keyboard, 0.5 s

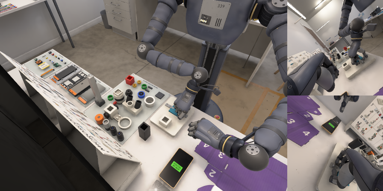R 166 734 497, -1 100 3, -66 2 -75, 11, tips 17 29 106, 17 65 108, 6 44 68, -10 41 61, -22 40 56. L 169 607 336, -33 87 38, 57 50 -65, 0, tips 21 -44 80, 18 -47 124, 6 -44 74, -10 -40 66, -22 -39 60. Base. Camera 754, -4 75 66, 100 5 0

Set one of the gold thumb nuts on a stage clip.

R> r11 w1 middle 0 0 3 ring 0 0 4 little 1 -1 2
